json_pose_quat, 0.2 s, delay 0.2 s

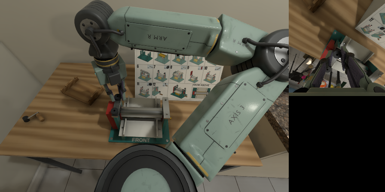R 512 111 981, -1 0 -100, 49 -87 0, 24. Base. Head 2 52. Camera 231 2 1340, 62 2 -79, 3 -100 0
{"arm": {"position": [0.512, 0.111, 0.981], "rotation": [0.002, -0.967, -0.254, 0.003], "gripper": 0.024}, "base": [0.000, 0.000, 0.000], "head": [0.027, 0.907]}

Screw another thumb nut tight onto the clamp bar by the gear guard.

{"arm": {"position": [0.512, 0.110, 0.981], "rotation": [0.000, -0.996, 0.090, 0.002], "gripper": 0.016}}
